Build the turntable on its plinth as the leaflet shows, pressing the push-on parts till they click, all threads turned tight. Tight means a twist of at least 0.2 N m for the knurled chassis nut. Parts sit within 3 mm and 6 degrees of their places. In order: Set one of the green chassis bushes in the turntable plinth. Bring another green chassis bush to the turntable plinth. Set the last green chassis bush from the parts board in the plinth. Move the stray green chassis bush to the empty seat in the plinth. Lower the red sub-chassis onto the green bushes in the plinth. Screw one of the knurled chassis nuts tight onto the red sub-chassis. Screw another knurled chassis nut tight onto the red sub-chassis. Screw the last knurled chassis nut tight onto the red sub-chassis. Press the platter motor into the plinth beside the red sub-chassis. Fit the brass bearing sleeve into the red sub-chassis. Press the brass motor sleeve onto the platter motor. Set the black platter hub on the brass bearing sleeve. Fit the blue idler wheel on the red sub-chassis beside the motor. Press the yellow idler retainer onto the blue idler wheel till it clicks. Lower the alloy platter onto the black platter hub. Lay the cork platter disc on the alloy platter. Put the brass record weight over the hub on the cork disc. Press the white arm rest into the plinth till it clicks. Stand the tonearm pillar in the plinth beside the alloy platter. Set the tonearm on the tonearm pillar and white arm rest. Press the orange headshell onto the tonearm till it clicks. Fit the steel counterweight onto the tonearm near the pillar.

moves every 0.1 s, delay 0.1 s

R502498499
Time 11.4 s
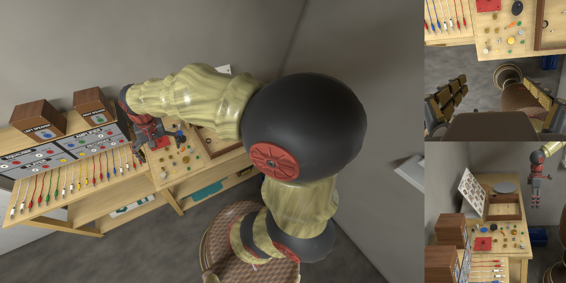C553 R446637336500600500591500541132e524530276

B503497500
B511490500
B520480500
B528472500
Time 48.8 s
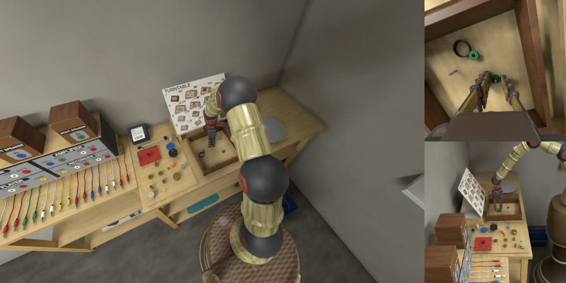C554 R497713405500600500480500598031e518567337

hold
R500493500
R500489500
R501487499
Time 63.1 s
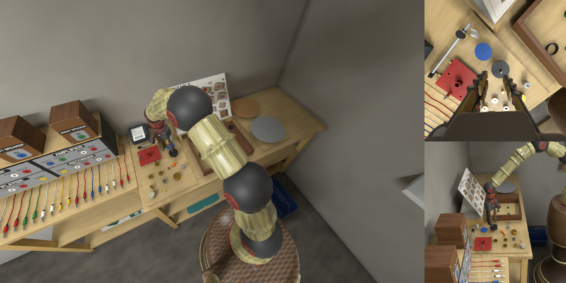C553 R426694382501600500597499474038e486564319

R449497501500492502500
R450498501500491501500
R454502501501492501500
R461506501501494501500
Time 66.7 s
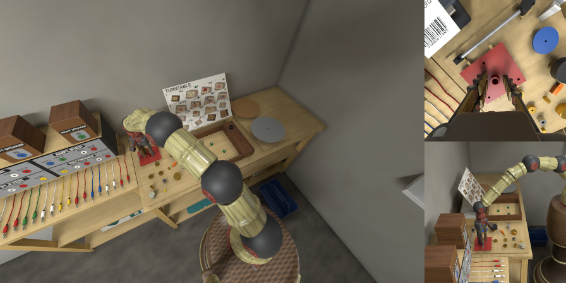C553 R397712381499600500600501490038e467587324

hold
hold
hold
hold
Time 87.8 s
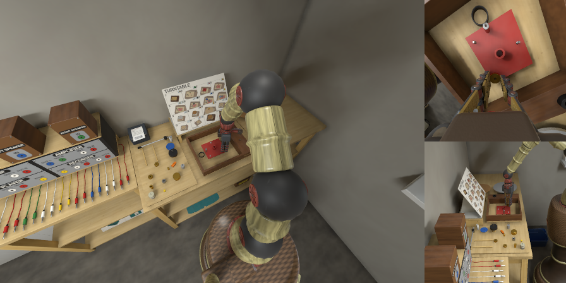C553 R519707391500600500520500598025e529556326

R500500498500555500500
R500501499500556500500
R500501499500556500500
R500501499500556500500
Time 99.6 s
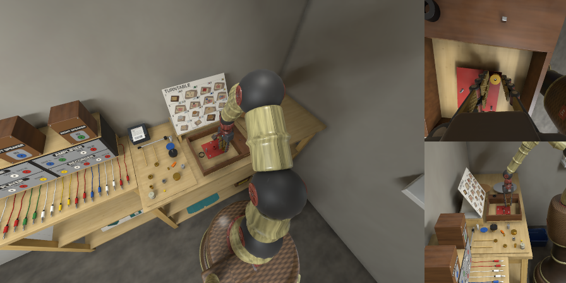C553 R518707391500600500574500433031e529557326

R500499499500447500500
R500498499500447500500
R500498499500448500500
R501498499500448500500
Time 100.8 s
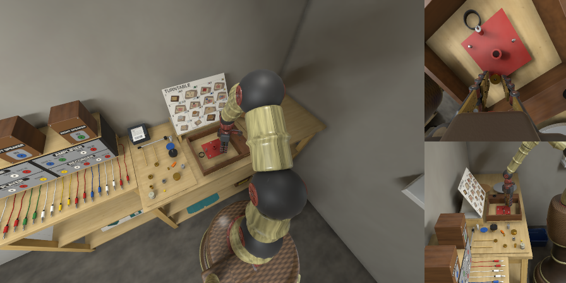C553 R518707391499600500493500600031e529557326

R500498499500447500500
R500498499500451500500
R500498499500469500500
hold
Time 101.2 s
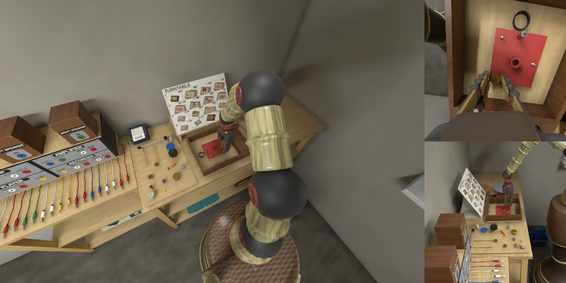C553 R519707391500600500428500570031e529557326

hold
hold
R500499499501500500490
hold
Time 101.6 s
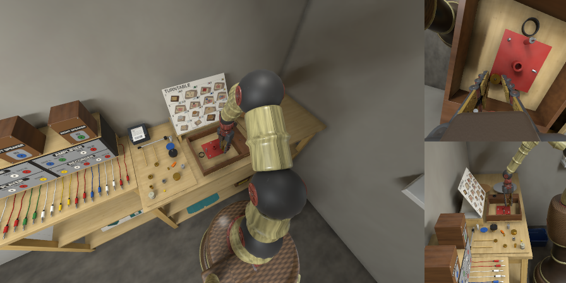C553 R519707391500600500426500567031e529557326

hold
hold
hold
hold
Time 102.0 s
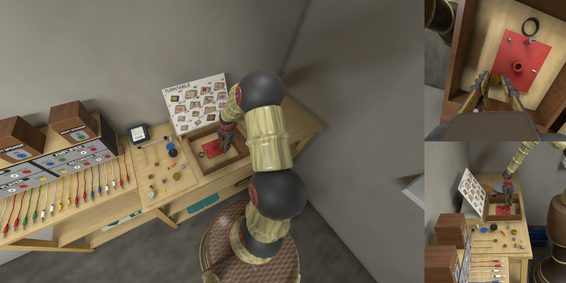C553 R518707391500600500426500567026e529557326

hold
hold
R501498499500500500494
hold
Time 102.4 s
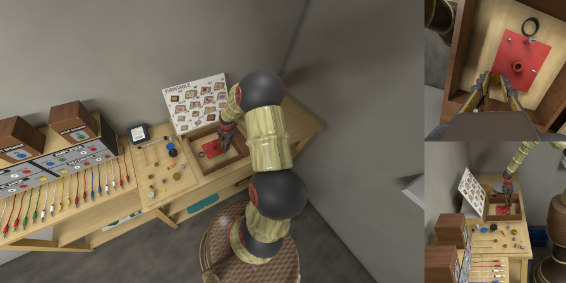C553 R519707391500600500425500567025e529557326

R501498499500512500500
R501498499500533500500
R501498499500548500500
R501498498500552500500
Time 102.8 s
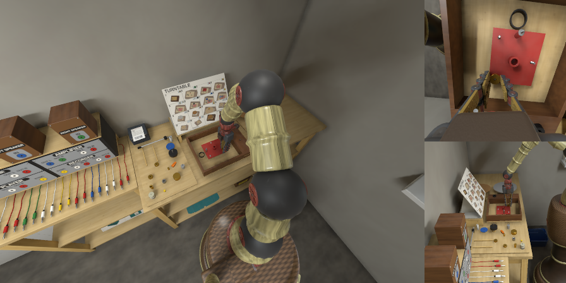C553 R519707391500600500460500591025e529557326

R500498498500552500500
R500498498500553500500
R500498498500553500500
R500498498500552500500
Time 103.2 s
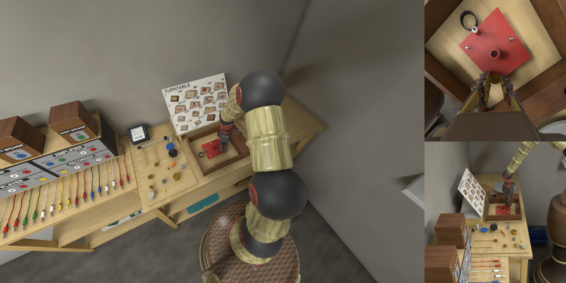C554 R518707391500600500537500593025e529557326

R500498498500552500500
R500498499500553500500
R500498499500553500500
R500498499500553500500
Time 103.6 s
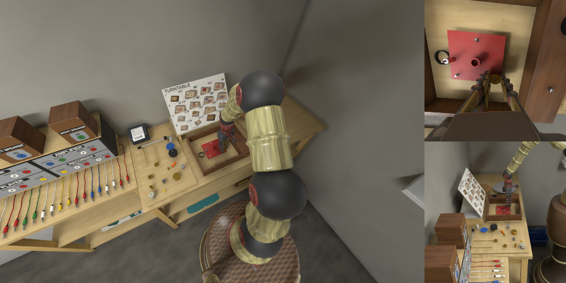C553 R519708391500600500592500539025e529557326

R500498499500553500500
R500498499500552499500
R500498499500552499500
R500498499500553500500
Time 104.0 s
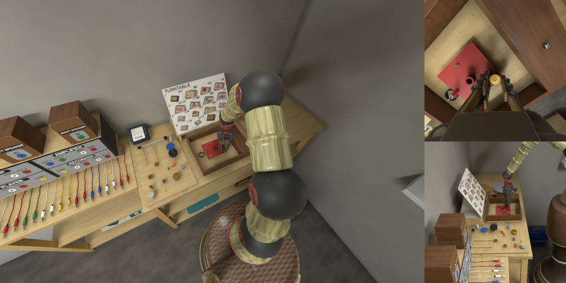C553 R519708391500600500593500462025e529557326

R500498499500553500500
R500498499500552500500
R500498499500553500500
R500498499500553500500
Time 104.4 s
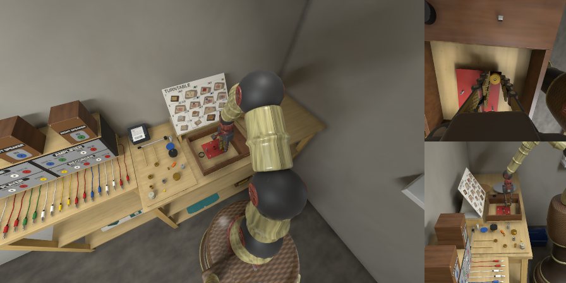C553 R519708391500600500538500407025e529557326

R500498499500552499500
R500498499500552499500
R500498499500553500500
R500498499500553500500
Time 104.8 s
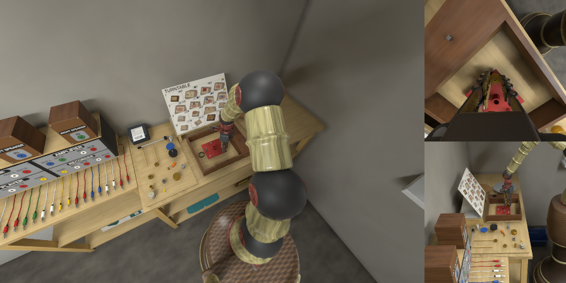C553 R519708391500600500460500408025e529557326

R501498499500553500500
R501498499500553500500
R501498499500541500500
R501498499500519500500
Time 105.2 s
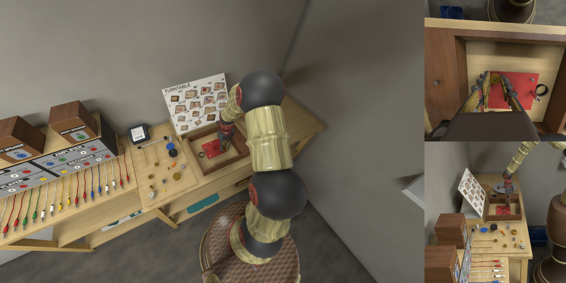C553 R519708391500600500409499458025e530557326

hold
hold
R501498499500500500510
R501498499500500499506
hold
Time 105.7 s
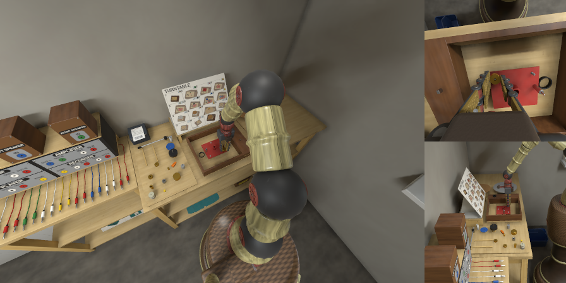C553 R519708391500600500408500462025e529557326

R501498499500500500500
hold
R500499499
R500499499500496500500
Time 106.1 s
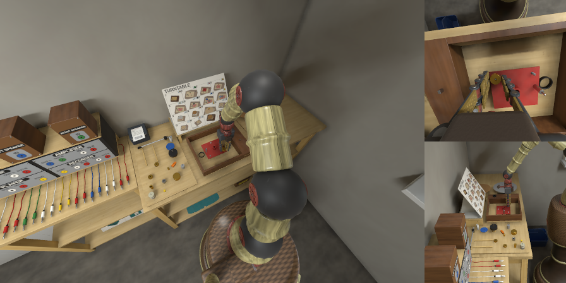C553 R519707391500600500408500462031e529557326

R500499499500478500500
R500499499500458500500
R500499499500449500500
R500498499500448500500
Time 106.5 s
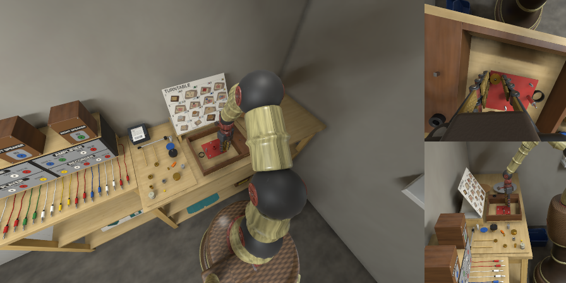C553 R519708391500600500439500421031e529557326

R500498499500448501500
R500498499500447501500
R501498499500447500500
R500498499500447500500
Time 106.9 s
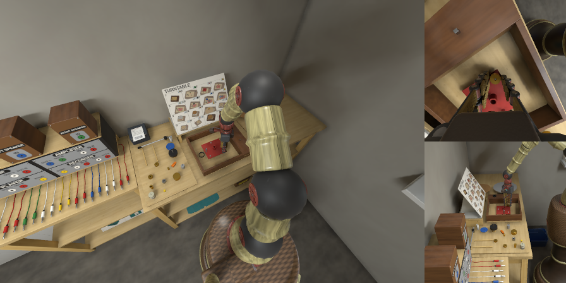C553 R519708391500600500514500401031e529557326

R500499499500448500500
R500499499500448500500
R501499498500447501500
R501498499500447501500
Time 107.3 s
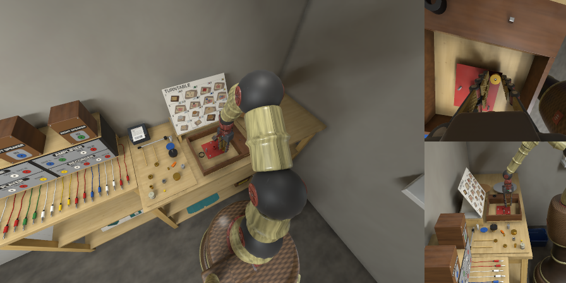C553 R519708391500600500580500440031e529557326

R501498499500448500500
R500498499500448500500
R500498499500447500500
R500498499500447500500
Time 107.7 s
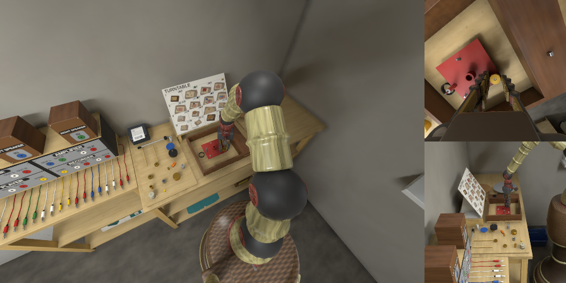C553 R519708391500600500599500515031e529557326

R500499499500448500500
R500499499500448500500
R500498499500447501500
R500498499500447501500
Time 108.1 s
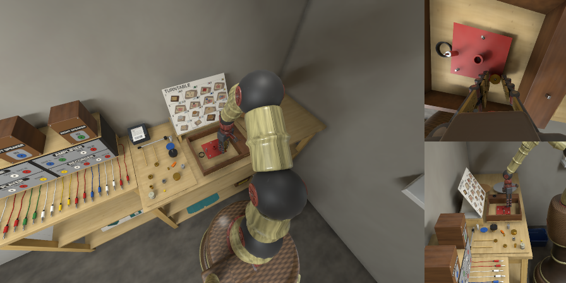C553 R518708391500600500558500581031e529557326

R501498499500448500500
R501499499500448500500
R500499499500447500500
R500499499501447500500
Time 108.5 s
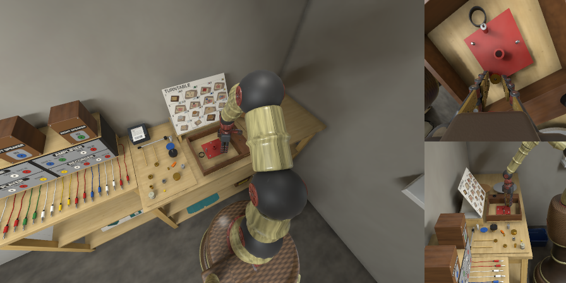C553 R519708391500600500483500599031e529557326

R500498499501448501500
R500498499500451501500
R500498499500469500500
hold
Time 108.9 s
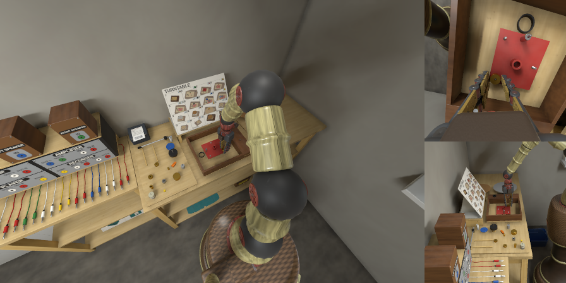C553 R518708391500600500426500568031e529557326

hold
hold
R501498499500500500490
hold
hold
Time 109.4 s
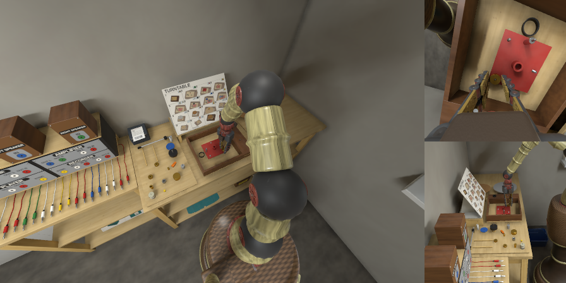C553 R519707391500600500426500567031e529557326

hold
hold
hold
hold
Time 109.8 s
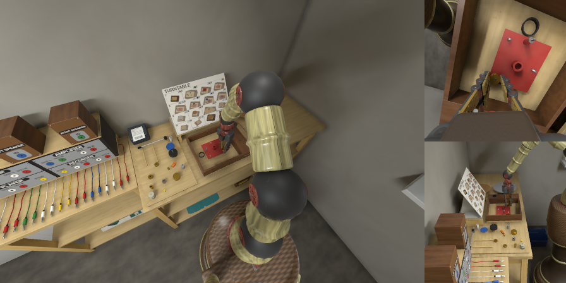C553 R519707391500600500426500567026e529557326

R500499498500500500494
R500499498500512500500
R500499498500533500500
R500499498500548500500
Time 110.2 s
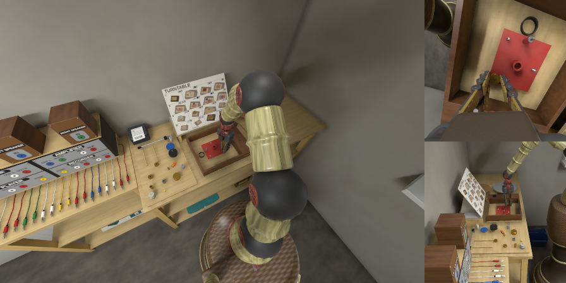C553 R518707391500600500436500576025e529557326

R500499498500552500500
R500499498500552500500
R500499498500553500500
R500499499500553500500
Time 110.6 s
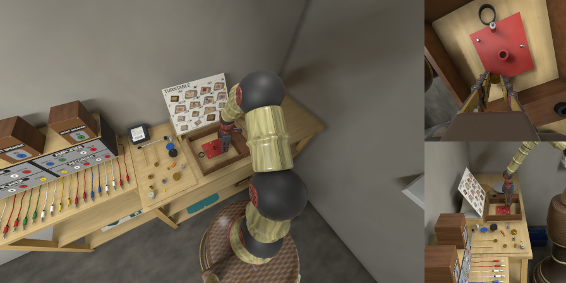C553 R519708391500600500508500600025e529557326

R500499499500553500500
R500499499500552500500
R500499499500552500500
R500499499500553500500
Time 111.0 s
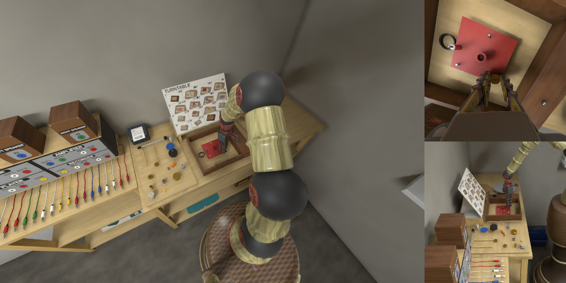C553 R519708391500600501576500565025e529557326

R500499499500553500500
R500499499500553500500
R500499499500553500500
R500499499500552500500
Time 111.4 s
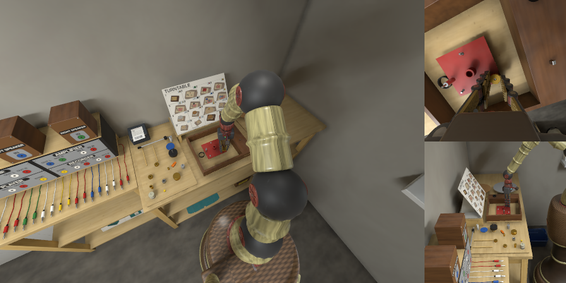C553 R519708391500600501600500490025e529557326

R500499499500552500500
R500499499500553500500
R500499499500553500500
R500499499500552500500
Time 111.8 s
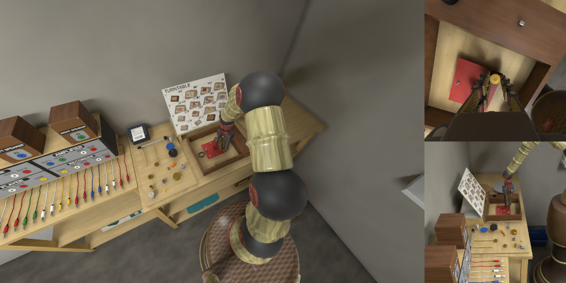C553 R518708391500600501563500422025e529557326

R500499499500552500500
R500499499499553500500
R501499499499553500500
R501499499500553500500
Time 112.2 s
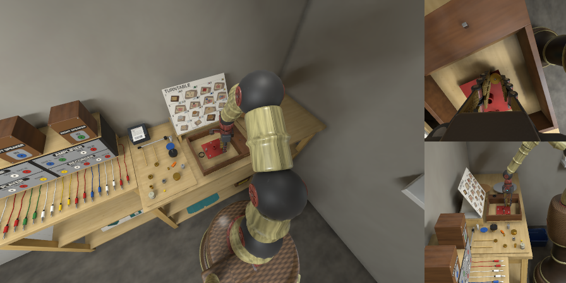C553 R518708391500600500489500401025e529557326

R501499499500553499500
R501499499500552499500
R501499499500552500500
R501499499500541500500
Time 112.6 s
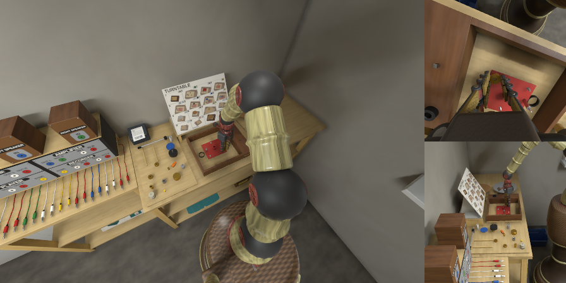C553 R519708391500600500422500438025e529557326

R501499499500520499500
hold
hold
hold
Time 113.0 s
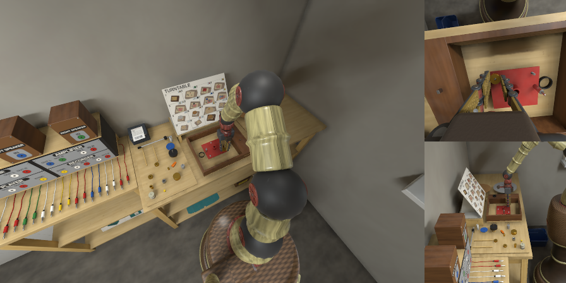C553 R519708391500600500407500462025e529557326

R501499499500500500510
R501499499500500500506
hold
hold
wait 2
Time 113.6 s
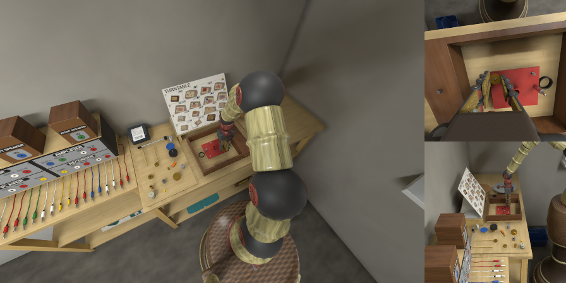C553 R519708391500600499407500462032e529557326

R500498499
hold
R500498499500488500500
R500498499500467500500
R500499499501452500500
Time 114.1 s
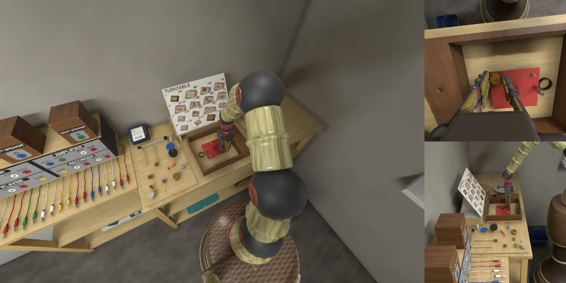C553 R519708391500600499414500450031e529557326

R500499499501448500500
R500498499500448500500
R500498499499447500500
R500498499500447501500
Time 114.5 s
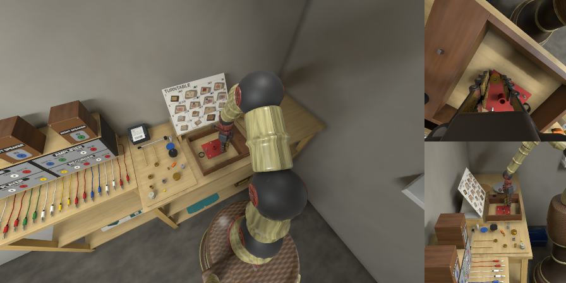C553 R518708391501600500474500403031e529557326

R501499499500448501500
R501498499500448500500
R500498499500447500500
R500498499500447500500
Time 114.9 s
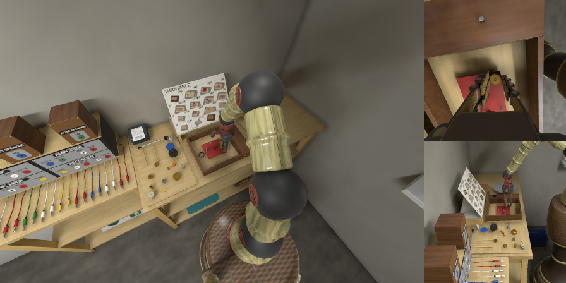C553 R518708391500600500551500414031e529557326

R500499499500448500500
R500499499500448500500
R501498499500447500500
R501498499500447500500
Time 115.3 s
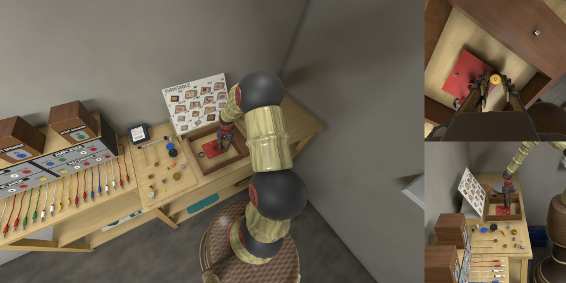C553 R518708391500600500597500476031e529557326

R500498499500448500500
R500499499500448500500
R500499499500447500500
R501499499500447500500
